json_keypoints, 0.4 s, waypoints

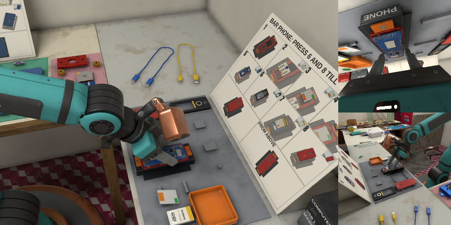R 454 -187 39, 58 -22 -78, 36 93 1, 56. Camera 155 -583 649, 44 57 -69, 80 -60 1
{"arm": {"points": [384.6, -160.5, 132.9, 440.4, -222.2, 38.5, 467.8, -151.4, 38.9]}}

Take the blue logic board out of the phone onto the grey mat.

{"arm": {"points": [385.3, -160.8, 132.7, 443.8, -215.6, 38.3, 465.8, -158.7, 38.7]}}
